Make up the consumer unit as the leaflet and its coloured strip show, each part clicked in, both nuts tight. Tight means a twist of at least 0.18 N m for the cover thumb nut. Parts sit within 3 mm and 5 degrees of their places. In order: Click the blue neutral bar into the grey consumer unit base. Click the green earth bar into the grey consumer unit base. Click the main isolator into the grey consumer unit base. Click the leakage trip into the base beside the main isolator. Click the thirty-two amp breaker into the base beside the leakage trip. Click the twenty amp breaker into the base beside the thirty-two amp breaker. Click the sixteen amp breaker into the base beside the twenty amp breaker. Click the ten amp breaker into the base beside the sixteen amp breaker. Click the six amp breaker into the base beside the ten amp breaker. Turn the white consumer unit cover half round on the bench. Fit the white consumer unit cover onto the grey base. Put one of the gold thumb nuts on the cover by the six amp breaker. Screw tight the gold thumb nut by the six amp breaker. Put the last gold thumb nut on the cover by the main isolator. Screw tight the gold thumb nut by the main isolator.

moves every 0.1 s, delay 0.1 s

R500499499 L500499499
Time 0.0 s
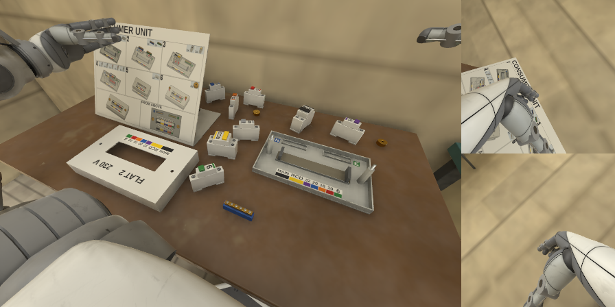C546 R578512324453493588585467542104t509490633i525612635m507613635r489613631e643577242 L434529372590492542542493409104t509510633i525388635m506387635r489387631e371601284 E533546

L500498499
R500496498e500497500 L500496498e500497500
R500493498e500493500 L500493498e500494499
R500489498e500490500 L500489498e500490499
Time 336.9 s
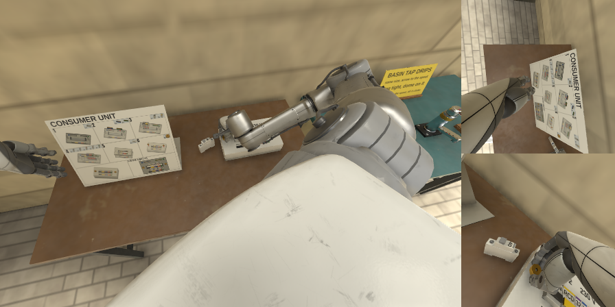C559 R495673378498600499475501597018t516533634i525566635m507567635r489546560e584588356 L390604320553545572553416514040t530396601i529345604m505334611r481344605e374601212 E457558

R500500498501538498500t500514496
R500499499501528499500t499514496
R500499498500519499500t499514496e483514498
R501500498500510499500t499511497i499495498m500495498
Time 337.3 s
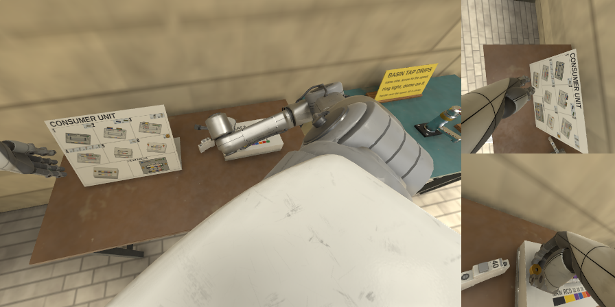C559 R495673377499600500533500595018t516533634i525566635m507567635r489546560e574601354 L390604320553545572553416514040t530396601i529345604m505334611r481344605e374601212 E457558

Rt499509497
Rt499511497i499494498
Rt499513496i499493498m500493497
R501499499500500500500t499513496
Rt499513496
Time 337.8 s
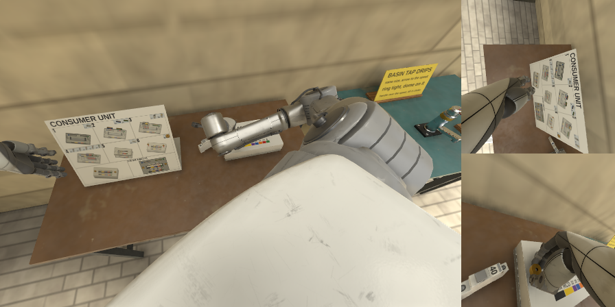C559 R495673377500600500541500591018t516533634i526567635m507567635r489546560e571603354 L390604320553545572553416514040t530396601i529345604m505334611r481344605e374601212 E457558

Rt499513496
Rt499513496
Rt499511497i499494498m499495498
Rt500504499i500498499m500498499
Rt500499500i500501500m501500500
Rm500501500
Rt500499500i500501500
Rm500501500
Rt500498500i500502500m500502500
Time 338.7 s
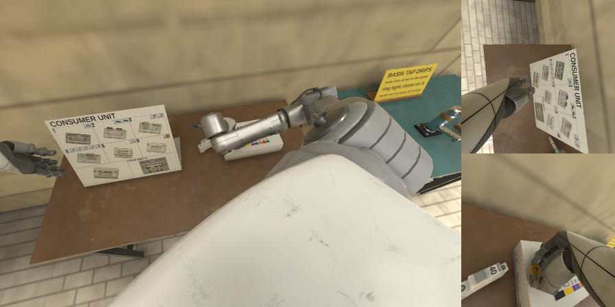C559 R495673377500600500541500591022t515531634i526569635m507569635r489546560e571603354 L390604320553545572553416514040t530396601i529345604m505334611r481344605e373601212 E457558

Rt499495500i499506500m500505500r500499503
Rm500505500r500499506
Rt500498500r500499506
R500499499500499500500i500501500r500499506
R500499499500493500500r500499505
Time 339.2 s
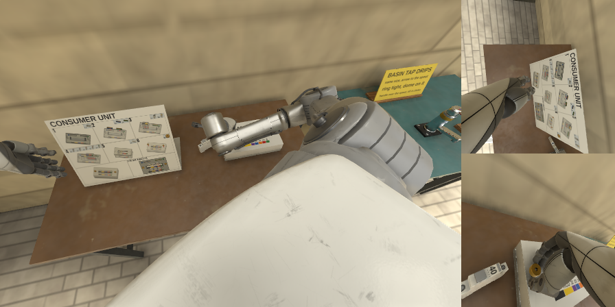C559 R495673377500600500541500591032t515526634i525574635m507574635r489545566e571603354 L390604320553545572553416514040t530396601i529345604m505334611r481344605e373601212 E457558

R500500499500484500500r500499504
R500500499500475500500
R501499499500467501500e523473506
R501499499500457501500
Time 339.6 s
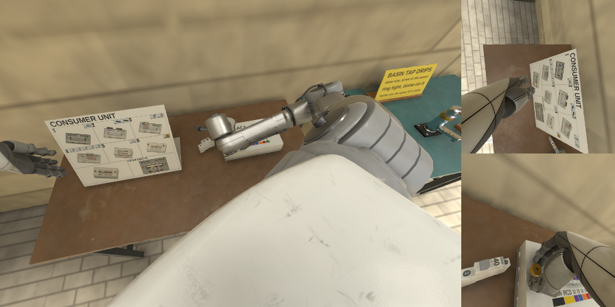C559 R495673377501600500520500598032t515527634i525575635m507575635r489544571e575599355 L390604320553545572553416514040t530396601i529345604m505334611r481344605e374601212 E457558

R501499499500450501500
R501498499500448501500e526458504
R501498499500447501500
R501499499499447501500
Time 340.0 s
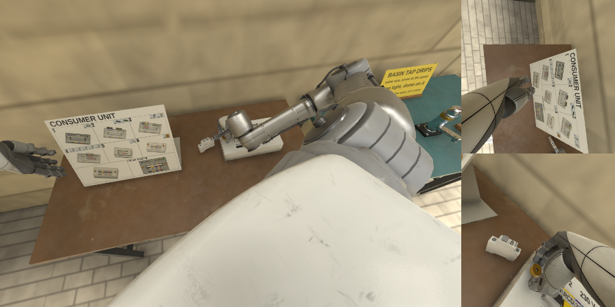C559 R495673377501600501452500588032t515527634i525575635m507575635r489544571e586583357 L390604320553545572553416514040t530396601i529345604m505334611r481344605e373601212 E457558

R501499499499447501500
R501498500499447501500
R500498500499446501500
R499498501499447501500e457468526
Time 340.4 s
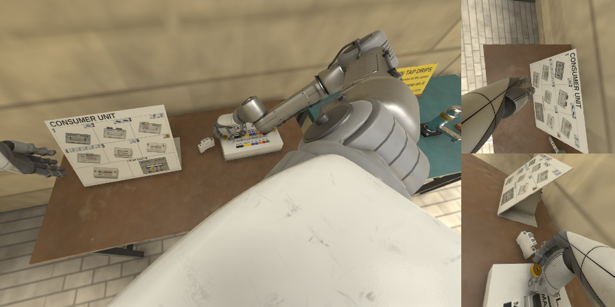C559 R495673377501600501404501527032t515527634i525575635m507575635r489544571e586568361 L390604320553545572553416514040t530396601i529345604m505334611r481344605e373601212 E457558

R500497502499448501500
R502498500499447499500
R501498500499446499500
R500499500499447498500
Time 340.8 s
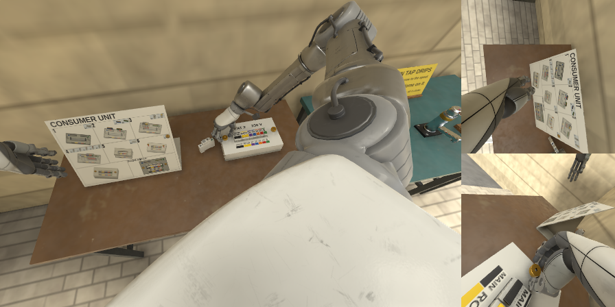C559 R495673377499600501414499450032t515527634i525575635m507575635r489544571e569559370 L390605320553545572553416514040t530396601i529345604m505334611r481344605e374601212 E457558

R499499500500447498500e445504511
R499499499500447499500
R499499499500446499500
R499499499500446498500
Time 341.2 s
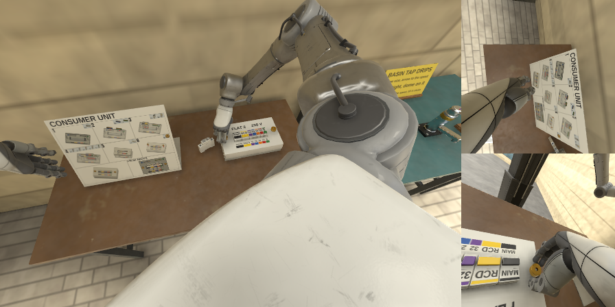C559 R495673378498600500476500403032t515527634i525575635m507575635r489544571e548560375 L390604320553545572553416514040t530396601i529345604m505334611r481344605e373600212 E457558

R499499499500448498500
R498499498500453499500
R499500498501460499500
R499500499501469499500
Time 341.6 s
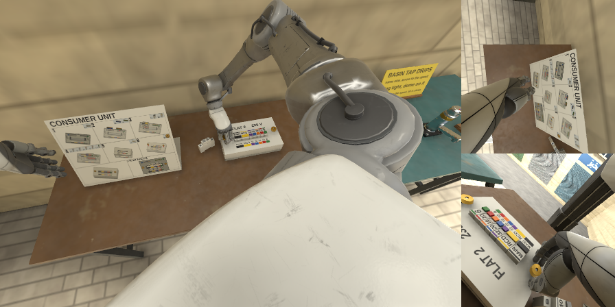C559 R496673378499600499549500413032t515527634i525575635m507575635r489544571e531560375 L390604320553545572553416514040t530396601i529345604m505334611r481344605e374600212 E457558

R500500499501478499500
R500499499500488499500
R500499499500495499500
hold
